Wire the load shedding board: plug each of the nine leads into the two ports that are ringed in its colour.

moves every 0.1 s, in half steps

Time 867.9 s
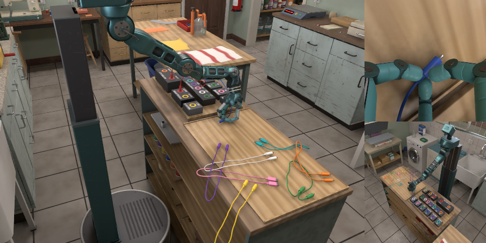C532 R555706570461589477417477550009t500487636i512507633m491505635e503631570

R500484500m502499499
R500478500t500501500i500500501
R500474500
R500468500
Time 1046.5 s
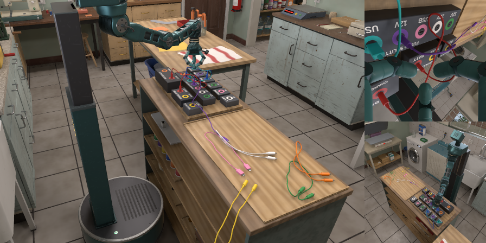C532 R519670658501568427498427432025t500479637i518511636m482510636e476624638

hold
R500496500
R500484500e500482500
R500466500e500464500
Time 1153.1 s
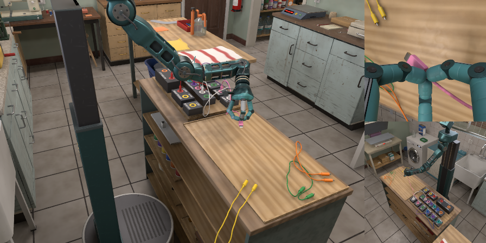C532 R565672515498589455506545589003t500492634i509505636m491505636e502625547

R500500500
hold
hold
hold
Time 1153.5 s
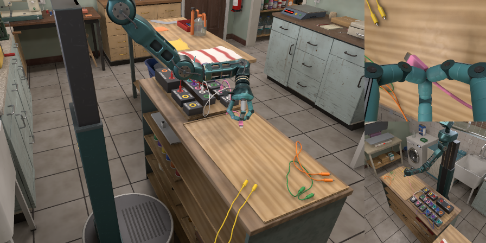C532 R565672515497589455506545589003t500492634i509505636m491505636e502625547

R503490531498494495500t500502499i493496495m507496495
R507484565498490489500t500505497i489494492m511494492
R505484592502488477500i488493491m512493491
R503488608506488468500
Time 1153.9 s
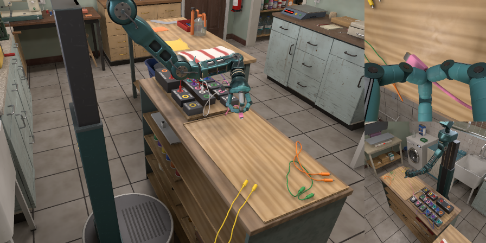C532 R566669531512589456505544590001t500494633i509505636m491505636e498627552

R492490615511488459500t500504498
R483490611519490452500t500505497i487493490m513492490
R476492600528492449500t500506497i486492489m514492489
R473494591534494451500t500507496i485491487m516491487
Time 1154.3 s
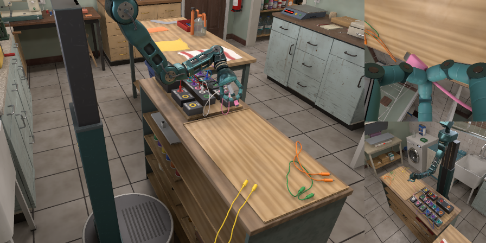C532 R564667555547584472511526596001t500494633i509505637m491505637e483636558

R474496584541498454500t500508494i483490485m517490485
R475496582546502458500t500509494
R472496584550504464500t500507495i484491486m516491486
R471496587553504469500t500505497i487492489m513492489
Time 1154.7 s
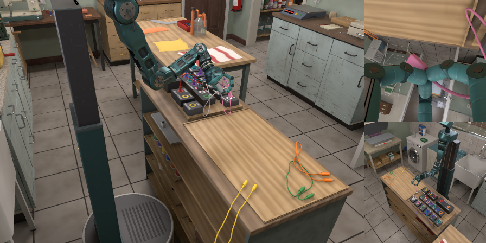C532 R558666574571571498515487598001t500494633i509505637m491505637e470642556

R470494589555506474500i486492489m514492489
R468494593559510480500t500507496i485491487m516491487
R464494598561512485500t500508494i483490485m517490485
R461494601561512492500t500509494i482490484m518490484
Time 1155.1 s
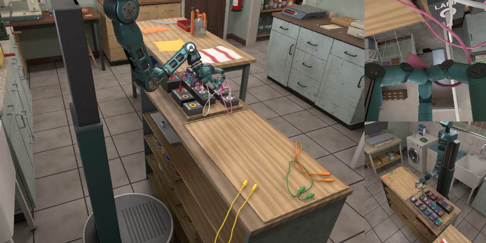C532 R551664596581555520518444581001t500494634i509505637m491505637e463644555

R460492604559512497500
R457492606556512505500
R451490605552510509500
R447490604549510512500
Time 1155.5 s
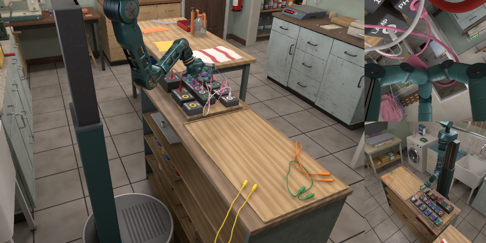C532 R541662619582547534526418550000t500494634i509505637m491505637e461644559

R439494596545508517500
R432500587539508521500
R439530569525508525500
R453562550513510528500
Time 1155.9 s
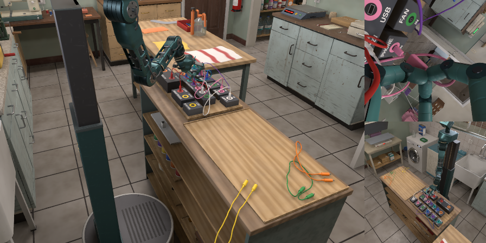C532 R527667637577551539544414527000t500494634i509505637m491505637e459643564

R477572527503512527500
R495562509496510522500
R500538500
R501512498499502504500
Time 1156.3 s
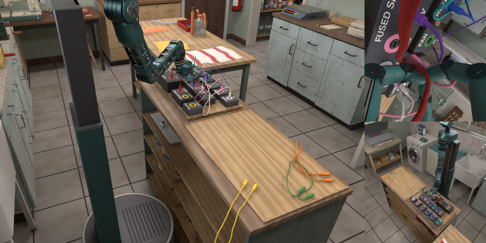C532 R525678639572561534556421525000t500494634i509505637m491505637e461641568

hold
hold
hold
R493520502499486504500
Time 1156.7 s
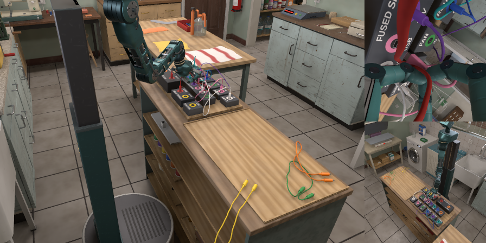C532 R524678639571561534556421525000t500494634i509505637m491505637e461641568

R486538503496476505500
R494530500497484501500
R503514499500494500500
R509506499
